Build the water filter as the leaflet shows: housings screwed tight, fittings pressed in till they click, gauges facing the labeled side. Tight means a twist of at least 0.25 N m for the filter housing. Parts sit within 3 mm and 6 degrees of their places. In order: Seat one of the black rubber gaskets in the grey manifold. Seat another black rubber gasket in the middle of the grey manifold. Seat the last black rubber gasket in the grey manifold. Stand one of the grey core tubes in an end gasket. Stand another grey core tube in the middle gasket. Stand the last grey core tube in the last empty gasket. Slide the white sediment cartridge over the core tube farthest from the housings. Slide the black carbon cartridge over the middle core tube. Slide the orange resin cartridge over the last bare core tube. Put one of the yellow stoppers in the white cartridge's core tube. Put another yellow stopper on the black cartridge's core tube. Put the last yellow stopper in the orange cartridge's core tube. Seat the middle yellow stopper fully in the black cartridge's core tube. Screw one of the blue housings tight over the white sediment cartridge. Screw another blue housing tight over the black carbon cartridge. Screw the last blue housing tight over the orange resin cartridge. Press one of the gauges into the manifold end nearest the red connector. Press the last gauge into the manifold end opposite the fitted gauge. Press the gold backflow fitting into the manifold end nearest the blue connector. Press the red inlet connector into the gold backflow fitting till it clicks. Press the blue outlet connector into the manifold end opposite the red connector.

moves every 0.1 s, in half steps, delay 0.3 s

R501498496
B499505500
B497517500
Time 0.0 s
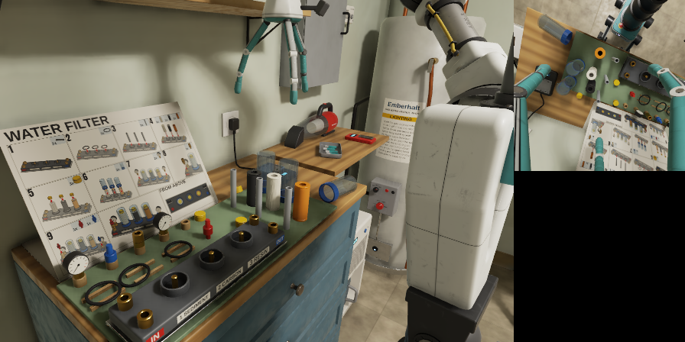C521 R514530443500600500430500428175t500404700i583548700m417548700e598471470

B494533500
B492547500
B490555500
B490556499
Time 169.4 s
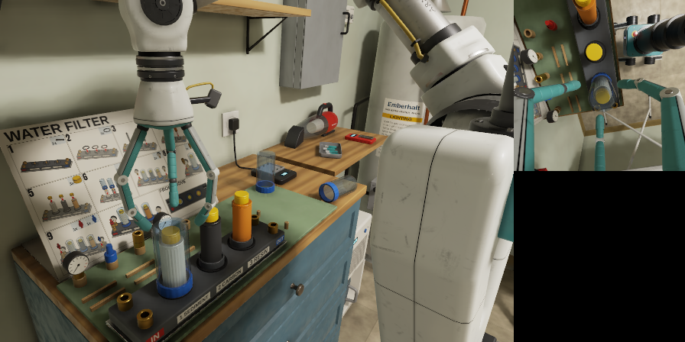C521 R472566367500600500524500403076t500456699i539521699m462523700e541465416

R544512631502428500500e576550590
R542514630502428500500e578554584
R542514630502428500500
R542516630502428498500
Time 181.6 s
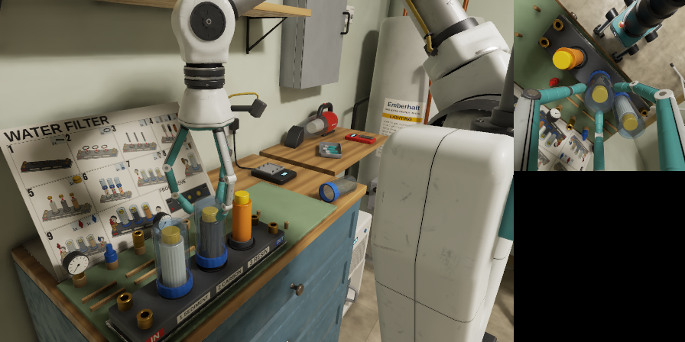C521 R484570379500600500466500406053t500468699i529517699m471516700e554459418

R500500498500344500500t500499500
R500500498500340500500e485562556
R500498498500340500500
R500498498502340500500
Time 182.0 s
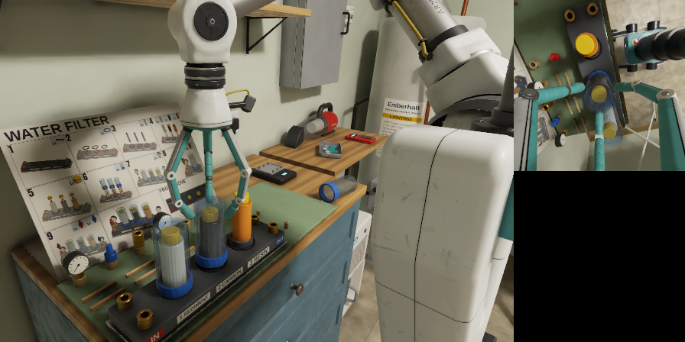C521 R484570379500600500526500404058t500465699i530518699m469517700e553465425

R501498496502340500500t500499500i501500500
R500498498500338500500e488560541
R500498498500338500500
R500498498500338500500
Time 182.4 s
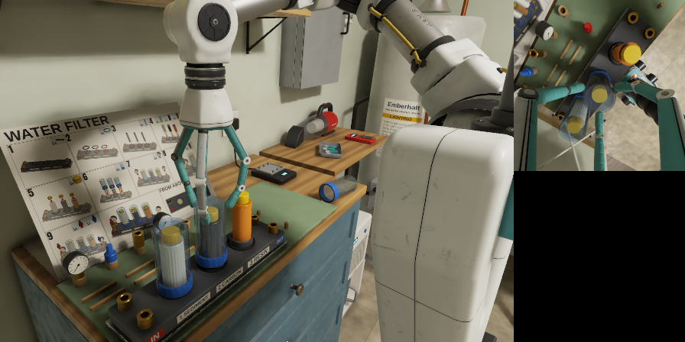C521 R484570379500600500591500459058t500465699i530518699m469518700e550475434

R501498496500340500500
R499500496500340500500e485554526
R499500496500340500500
R499500496500338500500
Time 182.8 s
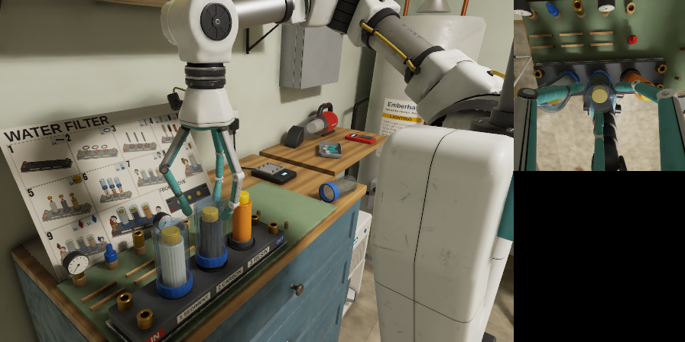C521 R484570379500600499589500546059t500464699i531518699m469518700e548484440

R501498496500338500500e490550520
R500498498500338500500
R500498498500340500500
R499498496500340500500e488544512
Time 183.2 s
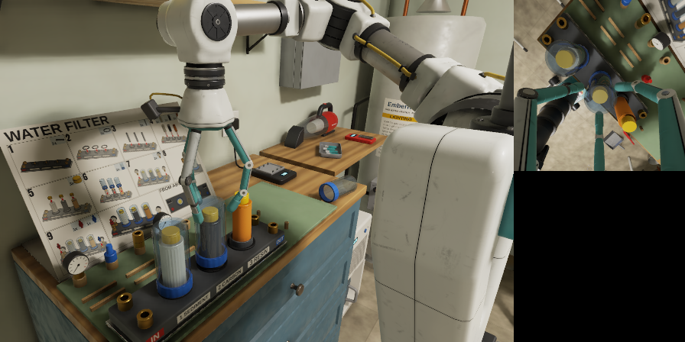C521 R484570379500600499521501598059t500464699i531518699m469518700e545493443

R499498496500340500500
R501498496500338500500
R501498496500346500500e491534506
R500500498500388500500
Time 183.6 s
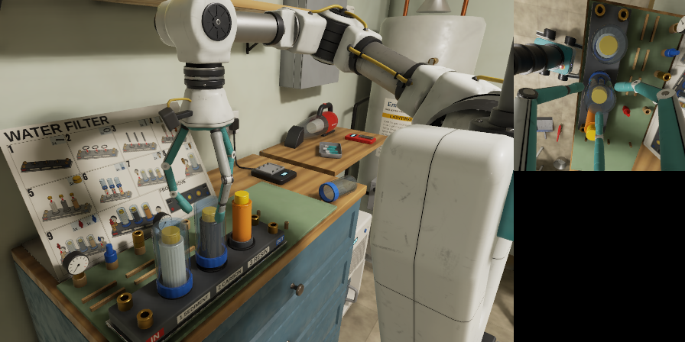C521 R484570379500600499437501578059t500464699i531518699m469518700e542500445

R500498498500436500500
hold
hold
hold
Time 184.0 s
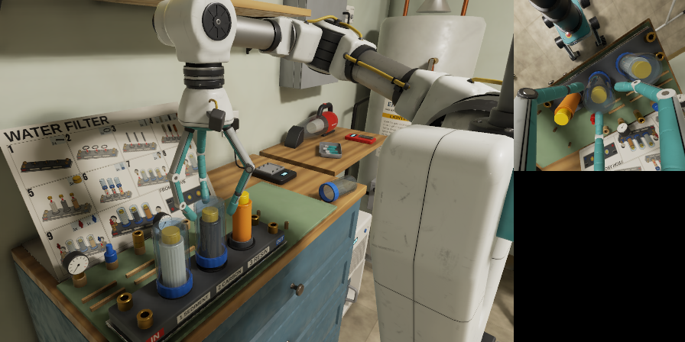C521 R484570379501600500401501512059t500464699i531518699m469518700e541506446

hold
R499498496502504500500t500504501i496498501m505498500
R499498496502508500500
R499498496502522500500t500505500i496498500m505497500
R501500496500540500500t500501500i495497500m500500499
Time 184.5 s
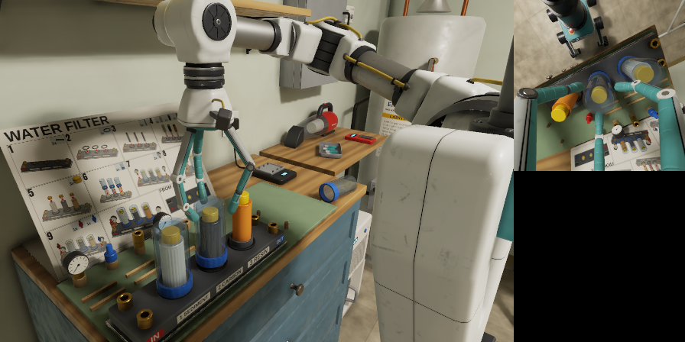C521 R484570379501600499400501506059t500464699i531518699m469517700e540506446

R501500496500578500500
R501500496500614500500t500505499i496497499m506496499
R500500498500642500500t500510497i490495497m513491497e515468497
R500498498500654500500t500515496i483492495m520487495
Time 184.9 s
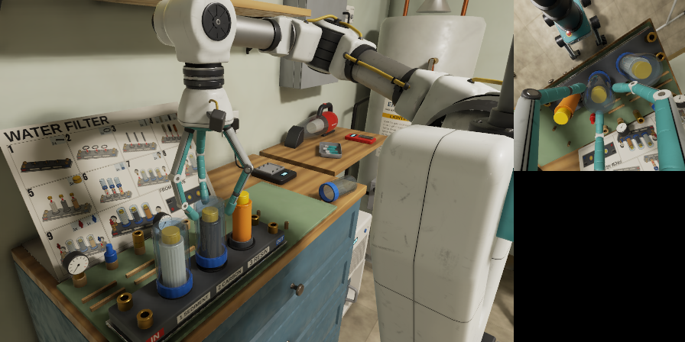C521 R484570379500600500402500520052t500467700i527516700m471517700e540505446

R500498498500658500500i481492494m520486494
R501498496500660500500t500514497m519486495e520458494
R501498496500660500500m517485495
R503498496500660500500i481493495
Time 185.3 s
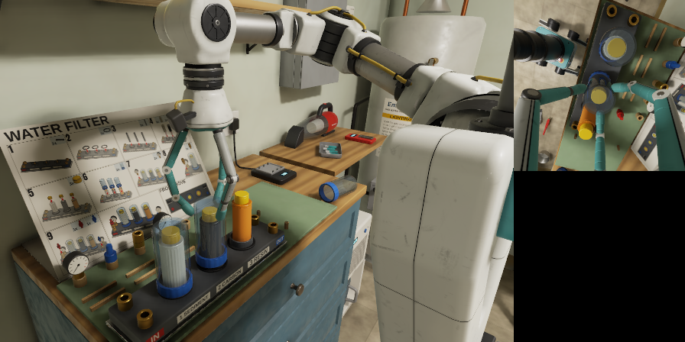C521 R484571379500600500442500581049t500470699i527514700m473518699e542501445

R503498496500660500500e519454487
R503498496500660500500
R503498494500660500500
R503498494500660500500i480494495m517485495e518450479
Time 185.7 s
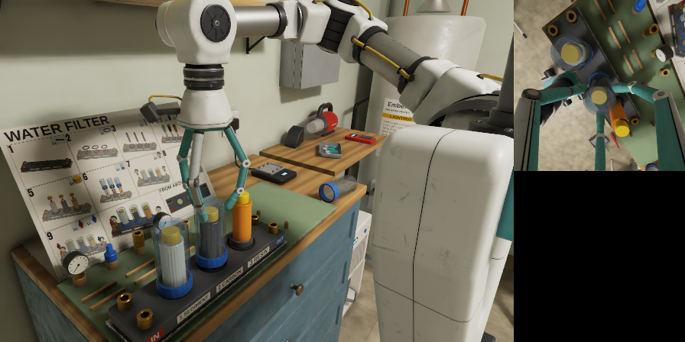C521 R483571379500600499525500597049t500470699i526515699m473518699e544494444

R501498494500660500500
R501498494500660500500
R502498492502660500500e516444468
R502498492500660500500e517442463
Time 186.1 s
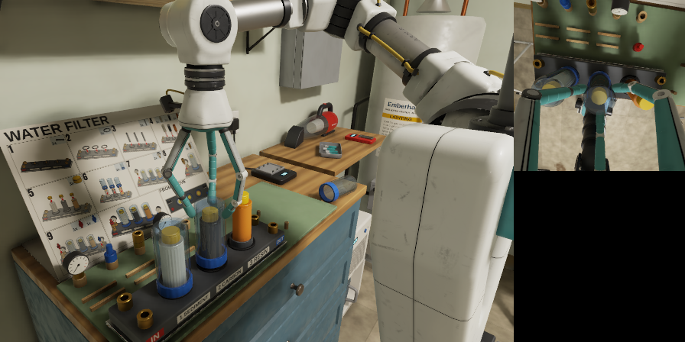C521 R483571380500600499591500542049t500470699i526515699m473517699e547487441

R502498492500660500500e516440458
R500498492500660500500e516442456
R500498492500660500500e515442452
R497498493500660500500i480495495m517485495e514442448
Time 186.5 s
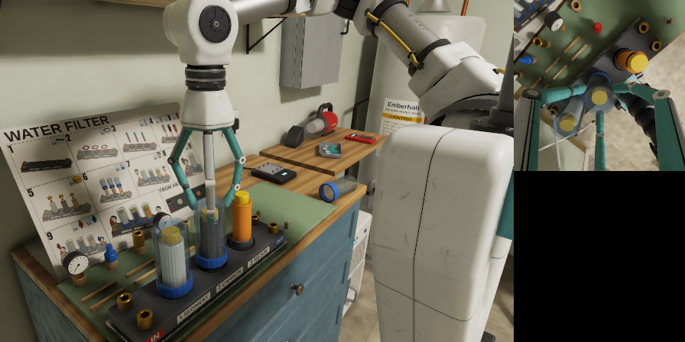C521 R484571380500600500590500456049t500470699i526515699m473517699e549477436

R497498493500660500500
R497498493500652500500
R497498495502610500500
R497498495500562500500
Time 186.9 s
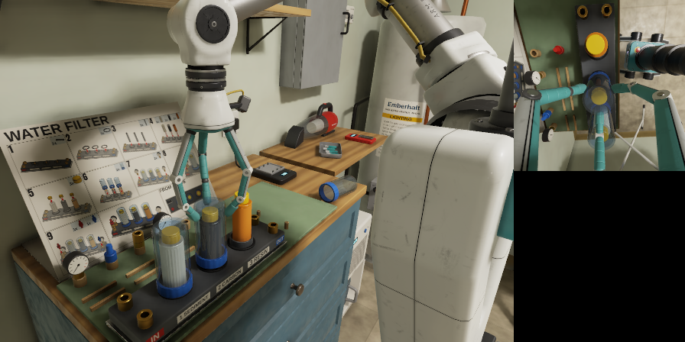C521 R484571379500600500524500403049t500469699i526515699m472516699e552468428

R497498495500524500500
hold
hold
hold
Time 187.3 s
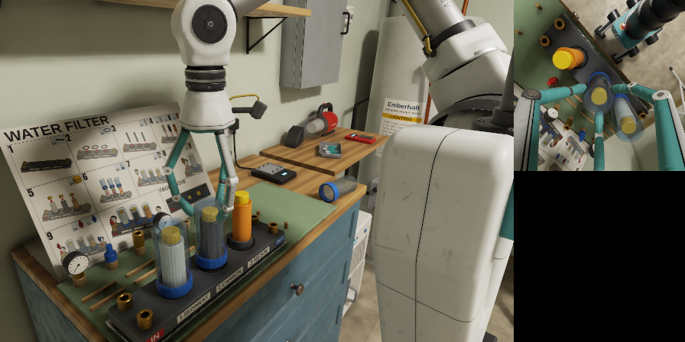C521 R484571379500600500466500406049t500469699i525515699m472516700e553460420

R497498495500496500500t500507499i491497498m509493498
R497498495500492500500t500501500i500500501m500500501
R497498495500478500500t500499500i501501500m499500500
R499498496500458500500t500499500i501501500m499501500
R499498496500420500500t500499499i501501499m498501499
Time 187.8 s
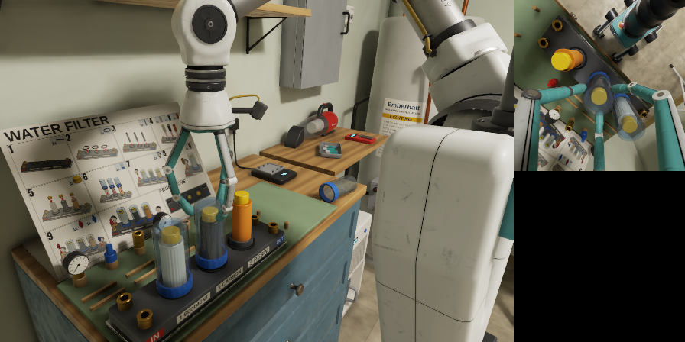C521 R484571379500600500464500407049t500469699i525515699m472516700e553460420

R499498496500382500500t500498500i502501500m498502500
R500498498500356500500t500498500i502501500e489556557
R500498498500344500500
R500498498502342500500i502501500
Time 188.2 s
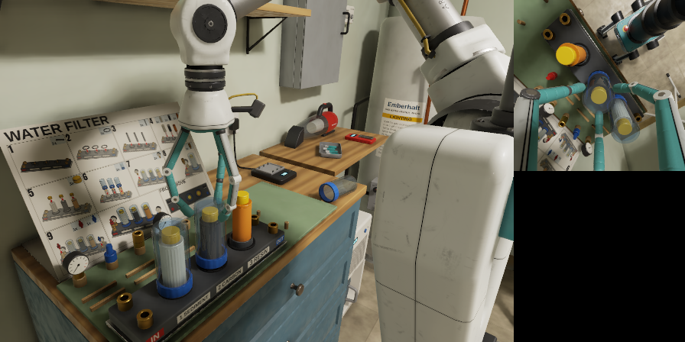C521 R484571379500600500483500401054t500466699i527517700m470517700e553462423

R501498496500340502500i502501500
R498500498500340500500i502501500e487560546
R498500498500340500500
R500498498500340500500i501500500
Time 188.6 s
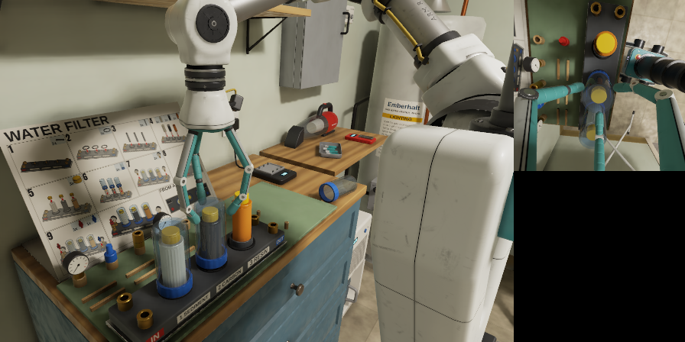C521 R484571379500600500560500420058t500464699i529518700m468518700e551471431

R501498496500340500500e487558534
R501498496500338500500
R500498498500338500500
R501498496500338500500e486552522
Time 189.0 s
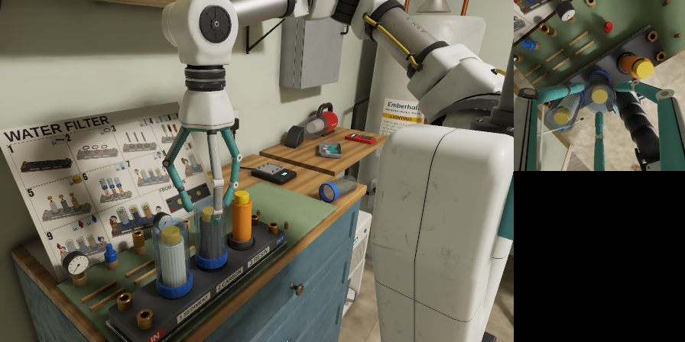C521 R484571379500600500600500496059t500464699i531518700m468518700e548481438

R501498496500340500500
R499498496500340500500
R499498496500340500500e488548518
R498500498500340500500
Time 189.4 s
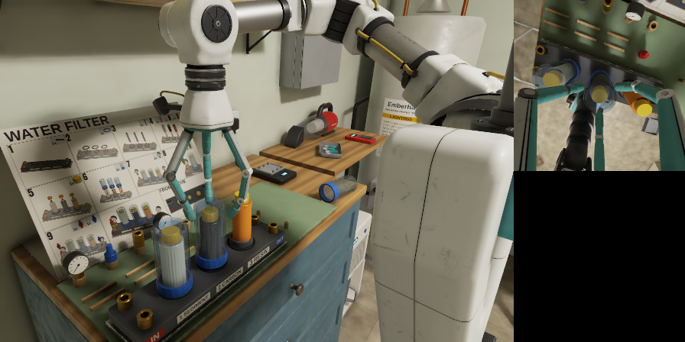C521 R484571379500600499566500575059t500464699i531518700m468518700e546490442

R500500498500340500500
R501498496500338500500e490544512
R499498496500338500500
R499498496500338500500
